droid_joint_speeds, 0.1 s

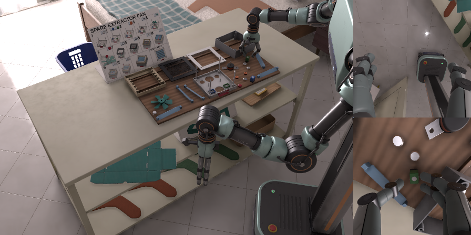R joints 1 48 68 50 -77 -4, 390 -586 63, 0 0 -100, 98 -22 0, 28, tips 0 -23 146, 12 22 147, -12 22 147. L joints 21 14 94 14 -115 91, 512 317 193, 0 0 -100, 0 -100 0, 126, tips 0 75 145, 12 -74 147, -12 -74 147. Torso joints 853. Base. Camera 442 1077 1214, 15 -68 -71, -98 -20 -2

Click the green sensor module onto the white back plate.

[0.02, -0.03, -0.04, -0.03, 0.02, -0.02, 0.77, 0.000, 0.000, 0.000, 0.000, 0.000, 0.000, 0.000, 0.000, 0.000, 0.00, 0.00, 0.00, 0.00, 0.00, 0.00, 0.00, 0.000, 0.000, 0.000, 0.000, 0.000, 0.000, 0.000, 0.000, 0.000, 0.000, 0.000, 0.000, 0.00]
